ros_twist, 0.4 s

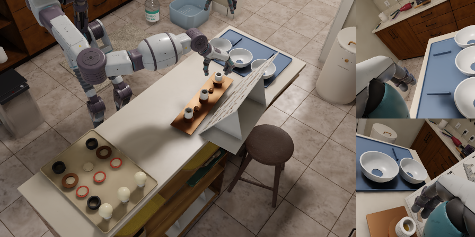R 688 335 118, 0 0 -100, 46 89 0, 74, tips 21 11 153, 34 105 155, 9 105 155. L 382 613 194, 1 0 -100, -70 -71 0, 119, tips 22 14 152, 34 -130 153, 9 -130 155. Camera 1557 -551 1267, -50 38 -78, 60 80 0

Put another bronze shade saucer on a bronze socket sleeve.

right_twist: {linear: {x: 0.005, y: -0.190, z: 0.034}, angular: {x: -0.01, y: 0.02, z: -0.59}}
right_gripper: {position: 0.076}
right_thumb: {thumb_x: 0.000, thumb_y: 0.000, thumb_z: 0.000}
right_index: {index_x: 0.000, index_y: 0.000, index_z: 0.000}
right_middle: {middle_x: 0.000, middle_y: 0.000, middle_z: 0.000}
left_twist: {linear: {x: 0.000, y: 0.000, z: 0.000}, angular: {x: 0.00, y: 0.00, z: 0.00}}
left_gripper: {position: 0.119}
left_thumb: {thumb_x: 0.000, thumb_y: 0.000, thumb_z: 0.000}
left_index: {index_x: 0.000, index_y: 0.000, index_z: 0.000}
left_middle: {middle_x: 0.000, middle_y: 0.000, middle_z: 0.000}
